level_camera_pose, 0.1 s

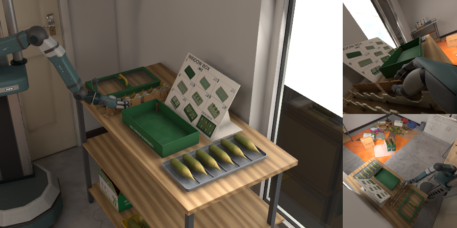R -237 1289 2143, 80 34 49, 52 0 -85, 15, tips 15 32 124, 24 62 126, 6 62 125. Base. Camera 2199, 0 54 84, 100 0 0
R441822786580534549552500415015t500500500i500500500m500500500 B500500500

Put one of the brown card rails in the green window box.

R441822786580534549552500415013t500503500i499498500m499498500
